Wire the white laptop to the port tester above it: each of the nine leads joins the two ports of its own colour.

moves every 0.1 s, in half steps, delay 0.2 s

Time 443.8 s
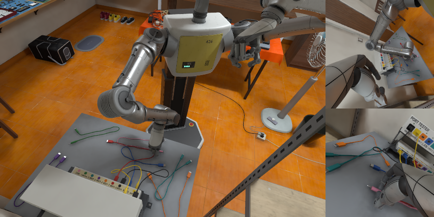C549 R500729370505600498468500405000t518542622i520561623m507547576r489544568e461617358 L569590377512589455599492512010t517468622i518430624m507453580r489457572e671563423

R499494502t501513494m500500497r500501497 L438614458556438503500e424516412
R499486502t501514495m500500497r500501497 L436624457560434503500e421530413
R499474502t501513495m500500497r500501497 L439628456560432503500e422546416
R498464504500502500500t501513494m500501497r500501498 L442630458560432503500e428564423
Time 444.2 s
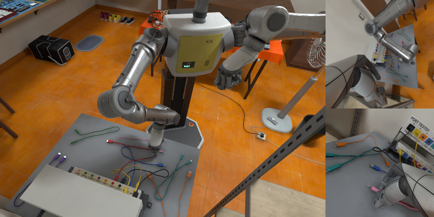C549 R500728369505600498468500405000t518542621i519561623m507547571r489544563e461616358 L559611371521598496588483544010t517468622i518430624m507453580r489457572e658565409

R494452504500514500500t501514494 L444628459557432504500e432572432
R485446504501530503500t501514494r500502499 L445630462559432505500e436584438
R475444502501550503500t501513494 L445632462559432505500
R465450499503568503500t501513494 L447632462559432505500
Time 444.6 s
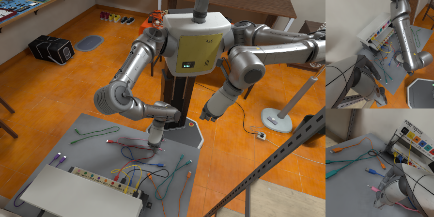C549 R499720370505600498462500408000t518542622i519561623m507548568r489545561e459611358 L546637364508588546561459568010t517468622i518430624m507453580r489457572e643575393

R461454500503576503500t501513494 L446634464558432502500
R460452501503578503500t501513494e470476513 L444634468560432503500e439614470
R462452502503576503500t501513494 L438630478559432505500
R464454501503572503500t501513494 L428624489559430505500
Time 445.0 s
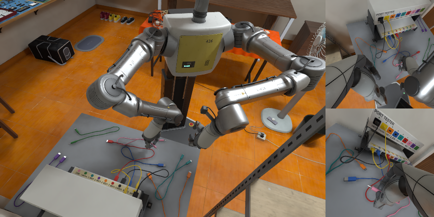C549 R492710369503600498424501435000t518542622i519561623m507548568r489547560e454606361 L533663357477560576529429565010t517468622i518430624m507453580r489457572e630596382

R473466501504556502500t501513494 L415614503558432502500
R481478502504538502500t501513494 L406604514558432502500
R490488502502520501500t501513494 L401590525557434504500e448592512
Rt501513494 L406574532553438504500e455576512
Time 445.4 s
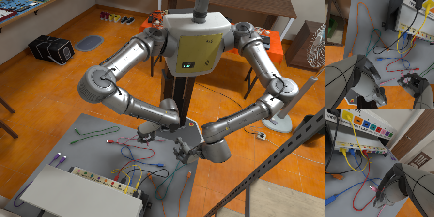C549 R485702369501600499403500475000t518542622i519561623m507548568r489547560e446601364 L516686355439525575506407536010t517468622i518430624m507453580r489457572e618620380

Rt501513494 L425550529540452503500
Rt500513494 L450530523526466501500
Rt500513495 L477512512513482501500
Rt500513495 L492502507
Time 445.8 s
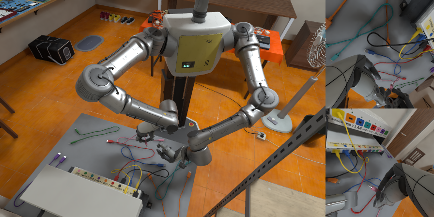C549 R484701369500600500402500481000t518542622i519561623m507548568r489547560e445600365 L497699359414502551500400503010t517468622i518430624m507453580r489457572e609635382

Rt500513494
Rt500513494
Rt500513494
Rt500513494
R503498503t500513494 L504498502
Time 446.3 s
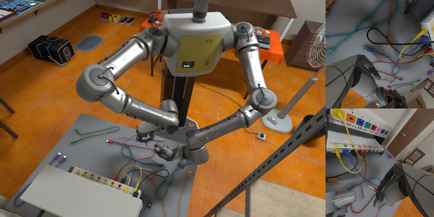C549 R484701369500600500402500480000t518542622i519561623m507548568r489547560e445600365 L495700360412500547500400500010t517468622i518430624m507453580r489457572e608637382

Rt500513494i503487493 L505496502
Rt500513494
Rt500513495
Rt500514495 L500498504
Rt500514495i500487493
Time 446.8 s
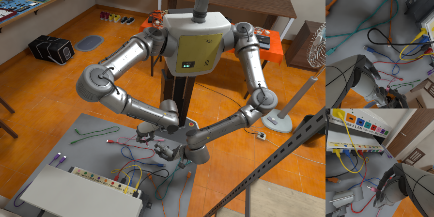C549 R484701369500600500402500480000t518542621i522561623m507548568r489547560e445600365 L495700360412500547500400500010t517468622i518430624m507453580r489457572e609637382

Rt501514494
Rt500514494i500486493 L491500509498492499500
Rt501514494 L471502524498480499500
Rt501514494 L461502533498478499500
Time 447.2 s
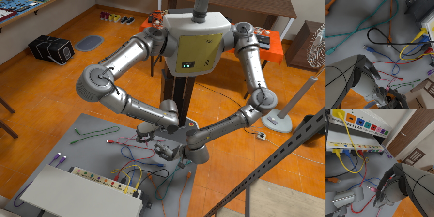C549 R484702369500600500402500480000t518543622i521561623m507548568r489547560e445600365 L495700360412500547500400500010t517468622i518430624m507453580r489457572e609637382

R500498504t501514493i503486492 L464500525
Rt501515493 L475498515500496500500
Rt501515493 L482498510
Rt501514494 L490498507
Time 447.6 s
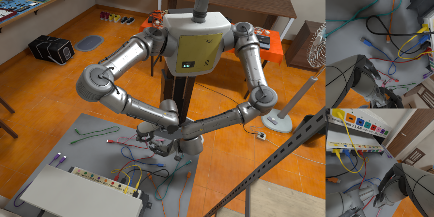C549 R484701369500600500402500480000t518542622i520561623m507548568r489547560e445600365 L487701364407501537500400501010t517468622i518430624m507453580r489457572e607633381

Rt501514494
Rt501514494
Rt501514494
Rt501514494
Rt501514494 L499498502t501496500i500504500
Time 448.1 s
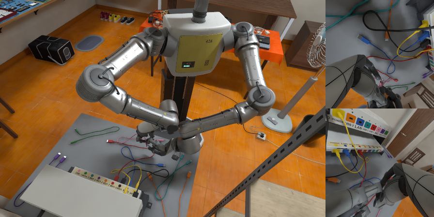C549 R484702369500600500402500480000t518542622i520561623m507548568r489547560e445600365 L486701365407501536500400501010t517468622i518430624m507453580r489457572e605633381

Rt501514494 L497498503t501495500i500505500
Rt501514494 L497498503t501495500i501505500
Rt501514494 Lt501495500i501505500
Rt501514494 Lt501495500i501505500
Rt501514494 Lt501495500i500501500
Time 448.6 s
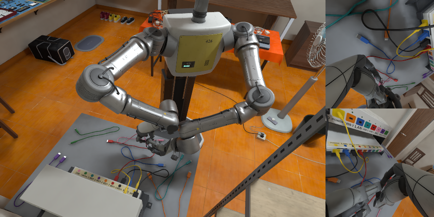C549 R484702369500600500402500480000t518542622i520561623m507548568r489547560e445600365 L485701365407501536500400501003t517463622i519435624m507453580r489457572e604633381

Rt501514494 Lt501495500
Rt501514494 Lt500496498i500506497m500500499r500500499
Rt501514494 Lt501492496i502512494m500500497r500500497
Rt501514494 Lt501488494i503516492m500500496
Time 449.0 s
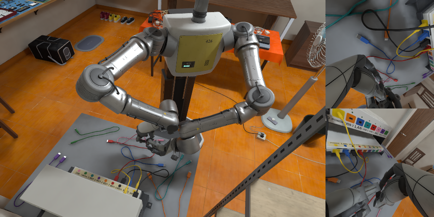C549 R484702369500600500402500480000t518542622i520561623m507548568r489547560e445600365 L485701365407501536500400501000t518459623i519436625m507453580r489457572e604633381

Rt501514494 Lt501487494i503514493m500500496r500500497
Rt501514493 Lt501486494m500500497r500500497
Rt501514493 Lt501486494i502512494m500500497r500500497
Rt501515493 Lt501486494m500500497r500500497
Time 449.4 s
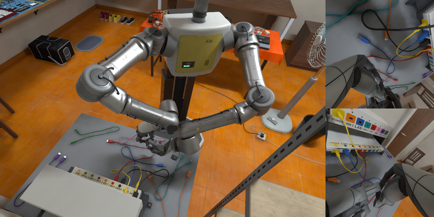C549 R484702369500600500402500480000t518542622i520561623m507548568r489547560e445600365 L485701365407501536500400501000t518459622i520440623m507453575r489457568e604633381

Rt501509497i501491496 Lt501486494m500500497r500499497
Rt500502499i500498499 Lt501486494m500500497r500499497
Rt500499500i500501500 Lt501486494m500500497r500499497
Lt501486494m500499497
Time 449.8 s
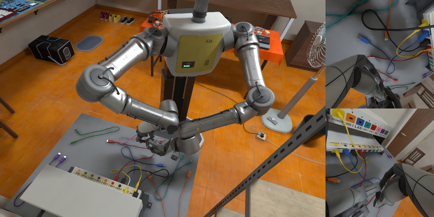C549 R484702369500600500402500480000t518542623i521561623m507548568r489547560e445600365 L485701365407501536500400501000t518459622i519440623m507453572r489456564e604633381

Rt500499500i500501500 Lt501486494r500499498
Rt500499500i500501500 Lt501486494m500498499
Rt500496500i500504500 Lt501486494r500498499
Rt499492500i499507500m500499505r500498504 Lt501486494
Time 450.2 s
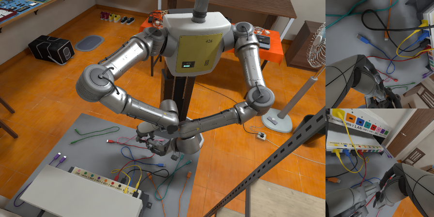C549 R484702369500600500402500480000t518541623i520562623m507548568r489547560e445600365 L485701365407501536500400501000t518459622i519440623m507452568r489455561e604633381

Ri498506500m500499506r500499505 Lt501486494
Ri498503500m500500506r500499506 Lt501486494
Rm500500506r500499506 Lt501486494
Rm500500506 Lt501486494
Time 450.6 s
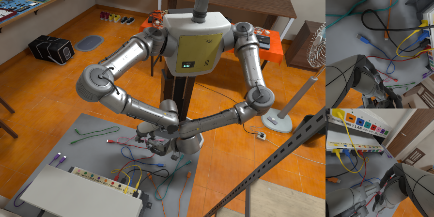C549 R484702369500600500402500480008t517533623i519569623m507547573r489546565e445600365 L485701365407501536500400501000t518459622i519440623m507451568r489453560e604633381

Rr500499504 Lt501486494
Rr500499502 Lt501486494
R501498503496498500500 Lt501486494
R501498503485496495500 Lt501486494
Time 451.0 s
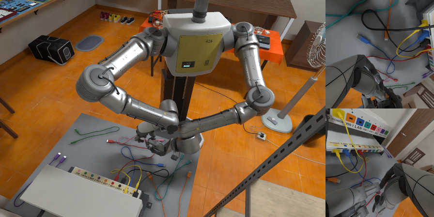C549 R484702369500600500402500480009t517533623i518569623m507547580r489544571e445600365 L485701365407501536500400501000t518459622i519440623m507451568r489453560e604633381

R500498504476494491500 L501498503502500501500t501486494
R499498506472492489500 Lt501486494
R500498504469490490500 Lt501486494
R500500504469492490500 Lt501486494i502511495
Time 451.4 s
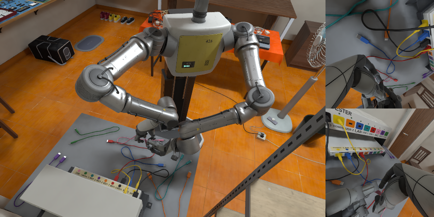C549 R484702369505599488403502477009t517532623i518569623m507547580r489544571e444601365 L485701365407500536500400500000t518459622i519440623m507451568r489453560e604634381

R500500504470492488500 Lt501486494
R500500504470492488500 Lt501486494
R500498504474494490500 Lt501486494
Lt501486494i501512494
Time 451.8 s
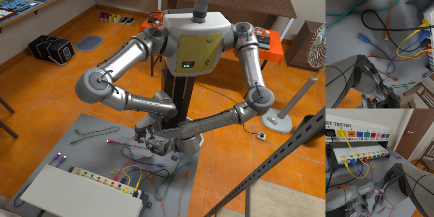C549 R484702368514594468405504470009t517532623i518569623m507547580r489544571e443604366 L485701365407500536500400500000t518459622i520439624m507451568r489453560e604634381

R503498503496498500500 Lt501486494
Lt501486494
Lt501486494
R501500503498502499500t501504499i500498500 Lt501486494
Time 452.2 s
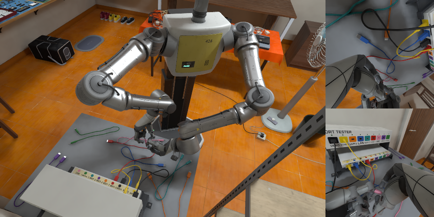C549 R484701368517590460406504467009t517532623i518569623m507547580r489544571e442607366 L485701365407500536500400500000t518459622i519439624m507451568r489453560e604634381

R501502503495508498500t501506499i500496500 Lt501486493
R501504503493512497500t501505500i500495500 Lt501486493
R501504503493512497500t501504500i501495500e510514493 Lt501486493
R501502503492510498500t501504500i501495500 Lt501486494
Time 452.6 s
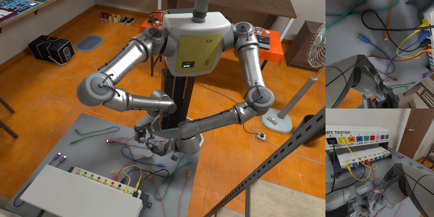C549 R484702368517589458405504471004t517537622i518567624m507547580r489544571e443608366 L485701365407500536500400500000t518459622i519439624m507451568r489453560e604634381

R503500503496506500500t501505500i501495500 Lt501486494
Rt500501500i500499500 Lt501486494
Rt501506497i501494496m499500499r500500499 Lt501486493
Rt501511495i502488493m500500496r500500497 Lt501486493
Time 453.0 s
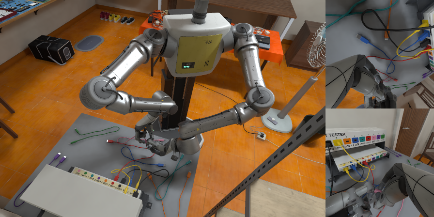C549 R484703368515587453403504476000t518540623i519562624m507547580r489544571e445611365 L485701365407500536500400500000t518459622i519439624m507451568r489453560e604634381

Rt501514494i502486492r500500497 Lt501486493
R501498503t501514495m500500497r500500497 Lt501486494
Rt501514495m500500497r500500497 Lt501486494
Rt501513495m500500497r500500497 Lt501486494
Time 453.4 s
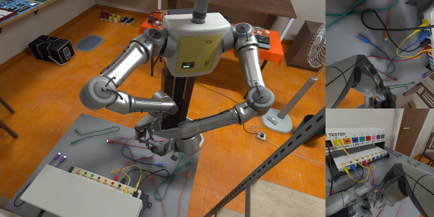C549 R484703368515587453403504476000t518542621i519561623m507548576r489544568e445611364 L485701365407500536500400500000t518459622i519439624m507451568r489453560e604634381

Rt501513494m500500497r500501497 Lt501486494
Rt501513494m500500497r500501497 Lt501486494
Rt501513494m500500497r500501497 Lt501486494
Rt501509497i502491496m500500499r500500499 Lt501486494
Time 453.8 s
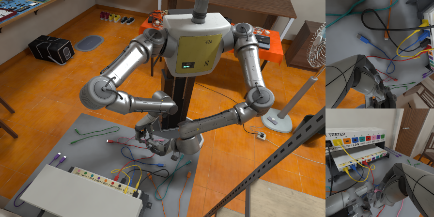C549 R484703368515587453403504476000t518542621i519561623m507548572r489544564e445611365 L485701365407500536500400500000t518459622i519439624m507451568r489453560e604634381

Rt500502499i500498499m500500501r500500501 Lt501486494
Rt500499500i500501500m500500502 Lt501486494
Lt501486494
Rt500499500 Lt500486494
Ri500501500 Lt500486494
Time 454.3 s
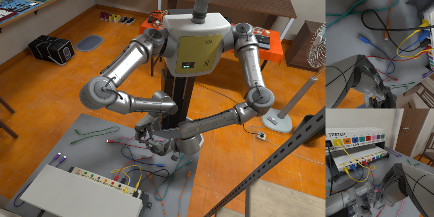C549 R484703368515587453403504476000t518541622i519562623m507548572r489545563e445611365 L485701365407500536500400500000t518459622i519439624m507451568r489453560e604634381

R501500503498502499500t500499500 Lt501486494
R501502503493504497500i500501499e503506497 Lt500486494i502513494
R501504503491504496500e511508496 Lt500487494
R501502503493502497500 Lt500487494
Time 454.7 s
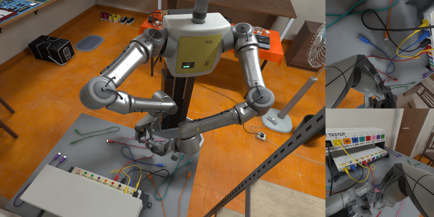C549 R484703368515587453403504476000t518539622i519564623m507548572r489545564e445611365 L485701365407500536500400500000t518457622i519439624m507451568r489453560e604634381

Lt500487494i503513493
Lt500487494
Ri500499501 Lt500487494
Lt500490496i501512493
